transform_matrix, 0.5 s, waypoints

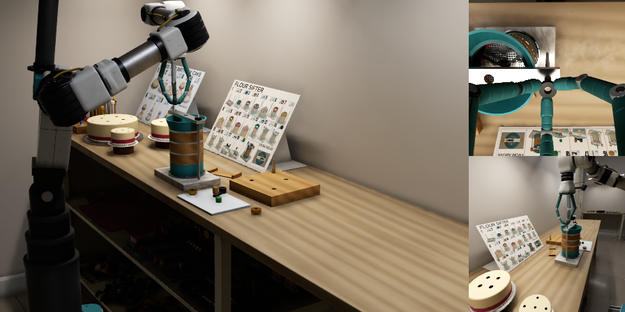R 439 239 258, 1 0 -100, 24 97 0, 16, tips 0 -14 198, 13 8 198, -12 7 199. Base. Camera 4 -1943 674, 27 93 -26, 96 -28 0
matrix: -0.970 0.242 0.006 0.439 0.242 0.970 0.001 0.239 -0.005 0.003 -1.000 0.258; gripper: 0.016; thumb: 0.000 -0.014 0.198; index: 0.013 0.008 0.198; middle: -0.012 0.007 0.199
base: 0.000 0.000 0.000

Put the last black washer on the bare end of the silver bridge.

matrix: -0.970 0.243 0.005 0.434 0.243 0.970 0.001 0.238 -0.004 0.003 -1.000 0.245; gripper: 0.001; thumb: 0.000 -0.005 0.196; index: 0.001 0.001 0.193; middle: -0.001 0.002 0.194
